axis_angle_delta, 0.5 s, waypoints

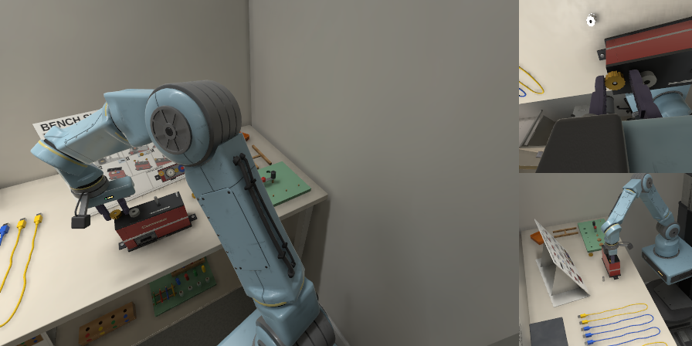R 526 187 114, 1 0 -100, -20 -98 -1, 31. Base. Camera 5 130 550, 59 -50 -64, -64 -76 0

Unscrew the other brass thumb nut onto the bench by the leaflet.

position: 0.0 -0.1 0.0; rotation: -0.88 0.42 -0.24 0.1; gripper: 1.7
base: 0.0 0.0 0.0
